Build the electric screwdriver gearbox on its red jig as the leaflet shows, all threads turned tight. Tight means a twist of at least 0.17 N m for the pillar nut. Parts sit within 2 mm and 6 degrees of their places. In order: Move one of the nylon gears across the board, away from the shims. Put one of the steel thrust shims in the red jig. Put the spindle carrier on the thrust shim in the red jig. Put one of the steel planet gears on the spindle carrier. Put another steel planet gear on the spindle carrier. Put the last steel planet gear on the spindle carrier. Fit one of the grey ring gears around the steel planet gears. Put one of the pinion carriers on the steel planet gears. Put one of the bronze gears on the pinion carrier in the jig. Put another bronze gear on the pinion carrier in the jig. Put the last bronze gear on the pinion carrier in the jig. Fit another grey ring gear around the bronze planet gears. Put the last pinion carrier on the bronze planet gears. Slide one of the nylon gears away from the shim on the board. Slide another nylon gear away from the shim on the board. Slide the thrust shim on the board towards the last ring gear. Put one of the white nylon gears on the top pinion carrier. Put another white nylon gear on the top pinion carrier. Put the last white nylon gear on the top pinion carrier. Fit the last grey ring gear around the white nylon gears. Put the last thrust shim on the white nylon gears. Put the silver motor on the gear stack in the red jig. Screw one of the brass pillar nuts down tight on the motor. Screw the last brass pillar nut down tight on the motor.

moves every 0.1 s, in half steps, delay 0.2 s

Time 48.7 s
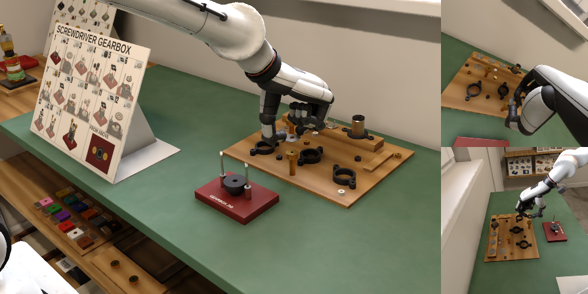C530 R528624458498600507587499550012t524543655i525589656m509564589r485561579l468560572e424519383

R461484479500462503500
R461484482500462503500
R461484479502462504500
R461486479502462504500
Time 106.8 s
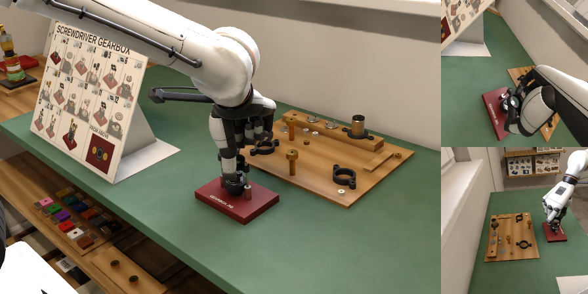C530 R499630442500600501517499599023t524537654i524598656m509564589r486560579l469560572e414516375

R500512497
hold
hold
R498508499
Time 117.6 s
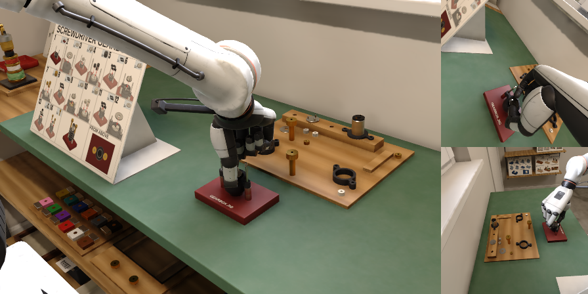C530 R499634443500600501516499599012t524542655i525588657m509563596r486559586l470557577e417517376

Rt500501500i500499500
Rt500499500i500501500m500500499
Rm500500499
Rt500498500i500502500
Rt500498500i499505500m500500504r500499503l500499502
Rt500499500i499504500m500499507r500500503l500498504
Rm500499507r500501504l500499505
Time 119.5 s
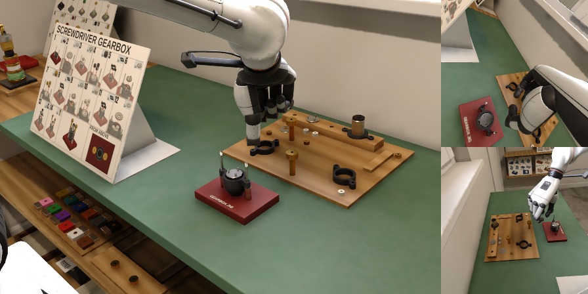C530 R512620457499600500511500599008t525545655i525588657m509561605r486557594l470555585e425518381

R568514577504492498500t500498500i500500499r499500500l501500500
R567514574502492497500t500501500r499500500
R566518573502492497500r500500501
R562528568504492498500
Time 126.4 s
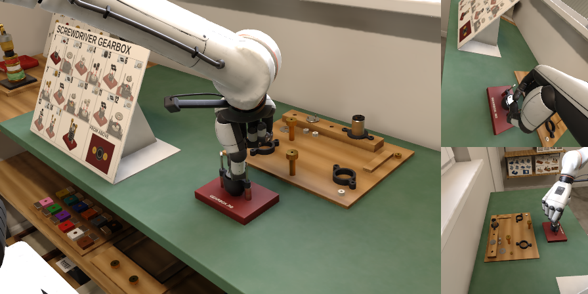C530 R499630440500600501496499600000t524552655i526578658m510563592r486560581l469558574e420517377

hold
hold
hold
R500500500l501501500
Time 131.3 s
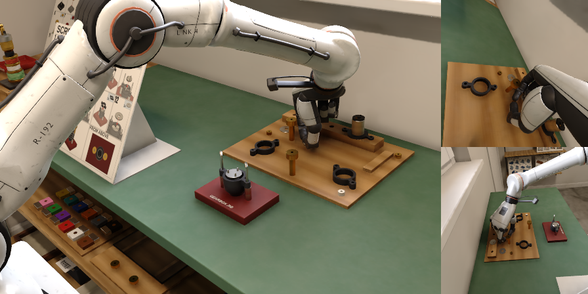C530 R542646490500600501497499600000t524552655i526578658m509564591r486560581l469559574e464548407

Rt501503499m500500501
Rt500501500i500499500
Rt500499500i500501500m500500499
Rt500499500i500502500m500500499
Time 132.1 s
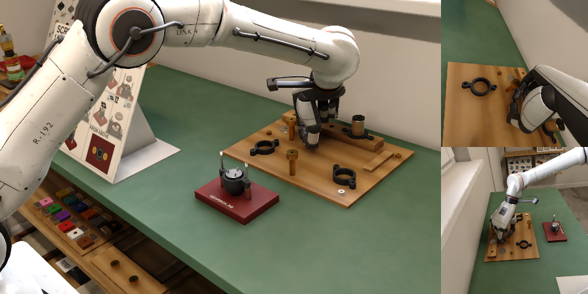C530 R542646490500600501497499600000t524551655i526580658m509563591r486560582l469558574e464548407

Rm500500508r500500505l501500502
Rt500501500m500500503l500500502
R498496499m500500503r500500503l500500502
R498484499l500500502
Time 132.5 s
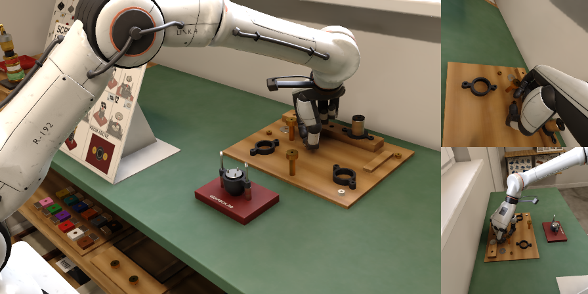C530 R542646490500600501497499600007t524546655i525587657m509562601r486560587l469557578e464548407

R500470497r500499502l500500502
R500456497r500499502l500500502
R502454497l501500502
R501466498m499500501r500499502
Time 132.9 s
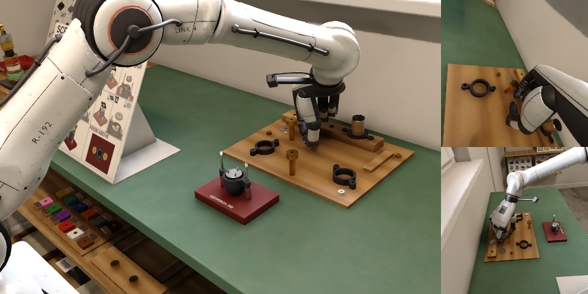C530 R542644490500600501497499600007t524547655i525587657m509562604r486560591l469557581e463547406

R500486497l501499501
Rm500500501r500499501l500499501
Rl500499501
R498498499
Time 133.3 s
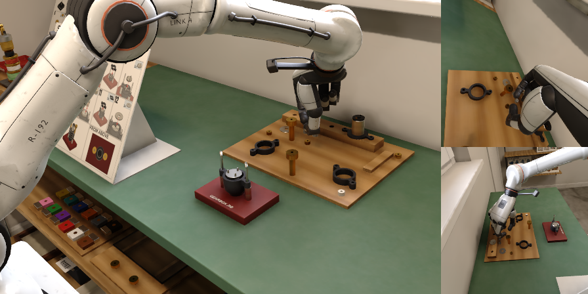C530 R542636490501600501497499600007t524547655i525587657m508562605r486558594l470556583e462546406

Rl501500501
hold
hold
hold
R498496499
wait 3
R498514499
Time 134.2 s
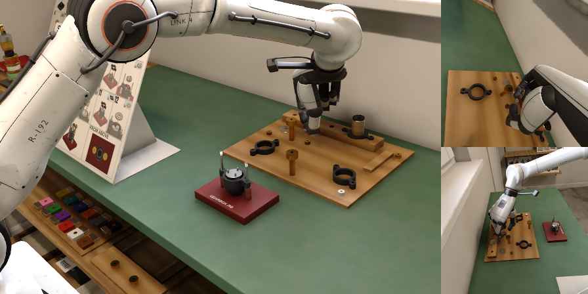C530 R542636490500600501497499600007t524547655i525587657m509562606r486557594l470556585e462546406

R497530500
R497538500
R498534499
R498524499
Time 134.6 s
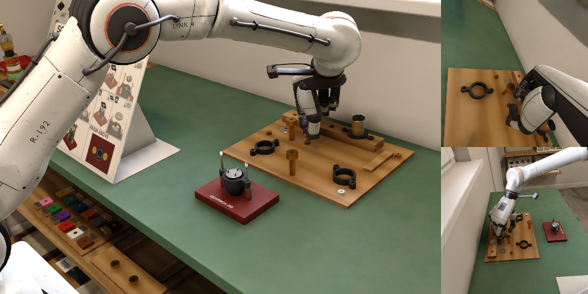C530 R542640490500600501497499600007t524547655i525587657m509562606r486557594l470556585e463547406

R500516497
R498508499
hold
R498498499
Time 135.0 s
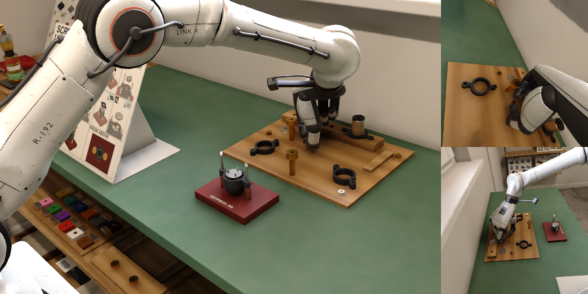C530 R542646490500600501497499600007t524547655i525587657m509562606r486557594l470556585e464548407

hold
Rt500503500i500497500
Rt500505500i500495500
Ri500495500
Rt500503500i500495500
Rt500503500i501495500
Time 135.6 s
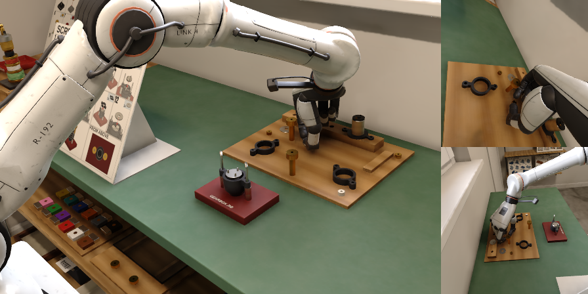C530 R542646490500600501497499600004t524548655i525586657m509562606r486557594l470556585e464548407

Rt500503500i501494500
Rt500504500i501494500
Rt500500499i500498499
Rt501502498i500498498m500500497r500500497l500500498
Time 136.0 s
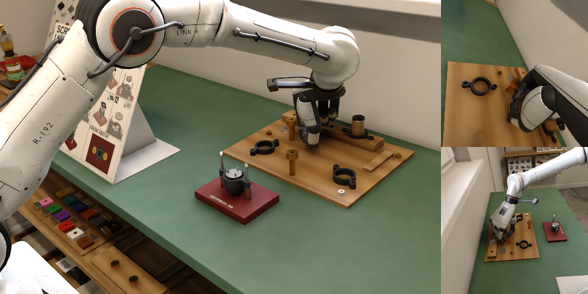C530 R542646490500600501497499600000t524553655i526580657m509562606r486557594l470556585e464548407

Rm500500495r500500496l500500496
Rt501504498i501496498r500500496
R498488499m500500496r500500496l501501497
R498478499m500500496r500501497l500501497
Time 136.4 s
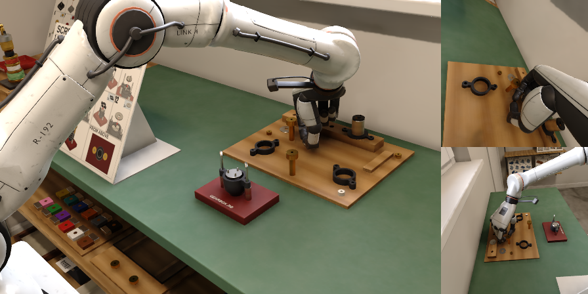C530 R542646490500600501497499600000t524552655i526579657m509562603r486557591l470556582e464548407

R498466499
R498462499
R500472500r499501499
hold
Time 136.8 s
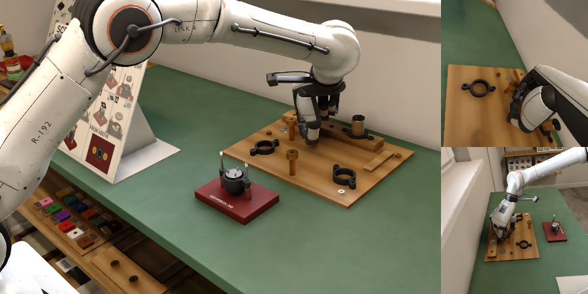C530 R542643490500600501497499600000t524552655i526579657m509562598r486558588l470557579e463547406

hold
hold
R496474495t500505498l501500500
R493450490t501507497i501493497m500501498r500500498l501500499
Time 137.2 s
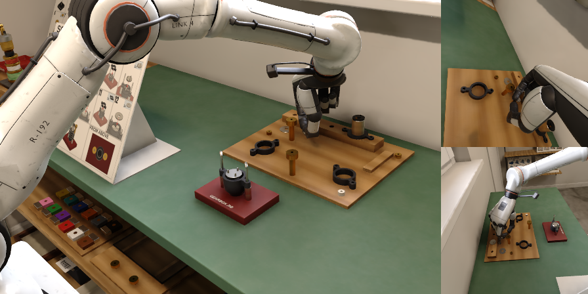C530 R542639490500600501497499600000t524552655i526579657m509562597r486559587l469557578e463546406

R477430474t501509496i501491496m500501496r500501496l501501497
R460432453m500500496
R445448436m500500496r500501496l500501497
R437472427m500501496r500501497l500501497
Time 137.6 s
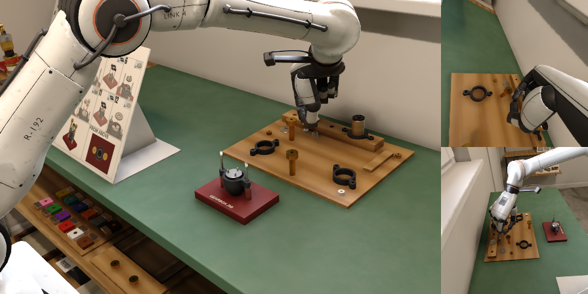C530 R540630488501600501497499600000t524552655i526579658m509563595r486559585l470557577e459542403

R432486423
R430488419i502491495m500501498r500502498
R431488418
R431488418
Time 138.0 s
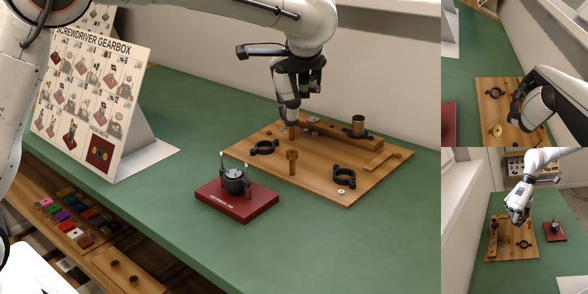C530 R527623473502600502497498600000t524552655i526579658m509564590r486560581l469559573e445528393

R433488419
R435486423
R449488438496498505500
R461492452
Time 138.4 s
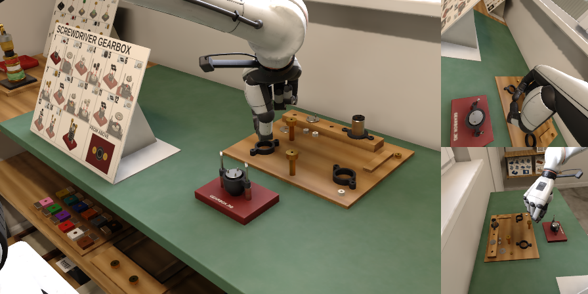C530 R512620456502600502497498600000t524552655i526579658m509564589r486561580l469559573e430520382

R464500454
R466508455
R475526467
R486542482
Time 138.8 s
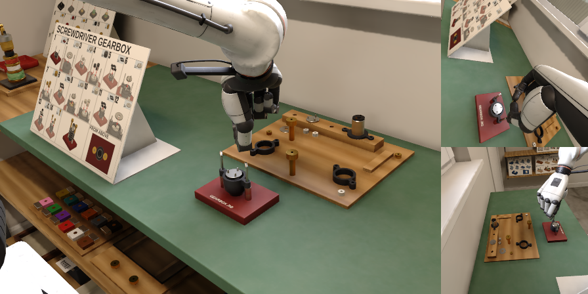C530 R503619444501600502497498600000t524552655i526579658m509564589r486561580l469559573e419517377

R496548492
R500540497
R498524499
hold
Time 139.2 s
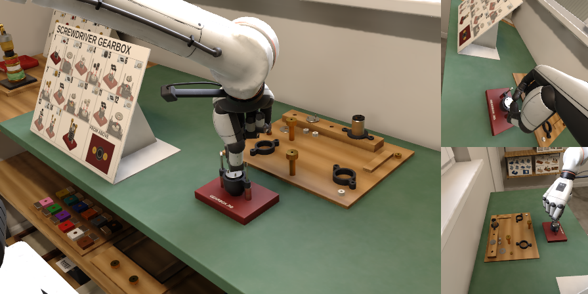C530 R499626440500600501497499600000t524552655i526579658m509564589r486561580l469559573e418517376

hold
hold
hold
hold
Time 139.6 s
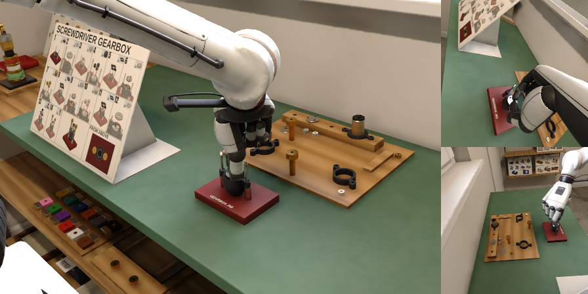C530 R499630440500600501497499600000t524552655i526579658m509564589r486561580l469559573e420517376

hold
R503500500
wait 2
R498498499
hold
Rt503513494i502488492r499500500
R497500500t503516492i503485490
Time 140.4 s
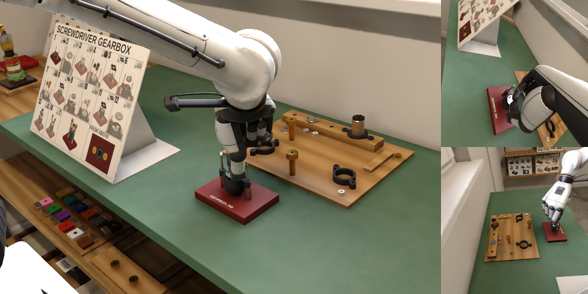C530 R499630440500600501497499600000t524552655i526579658m509564589r486561580l469559573e420517377

R497504500t503517492
R500506500t503515493i503486492r500500499
R500506500i501487493
hold
